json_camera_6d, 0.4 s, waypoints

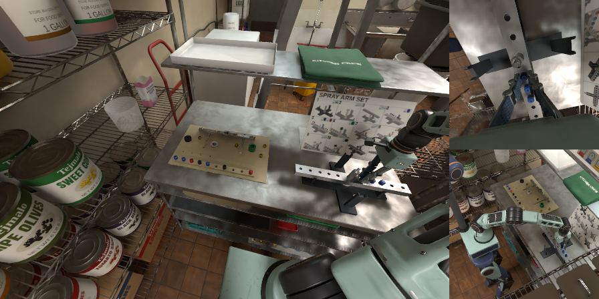R 575 111 677, 0 66 75, 24 -73 64, 18. Base. Camera 678, 0 -66 -75
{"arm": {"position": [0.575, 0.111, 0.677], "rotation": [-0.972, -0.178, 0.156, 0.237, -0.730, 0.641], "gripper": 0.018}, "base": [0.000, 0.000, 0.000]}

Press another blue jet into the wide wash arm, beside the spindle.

{"arm": {"position": [0.575, 0.118, 0.685], "rotation": [-0.972, -0.178, 0.156, 0.237, -0.730, 0.641], "gripper": 0.000}, "base": [0.000, 0.000, 0.000]}
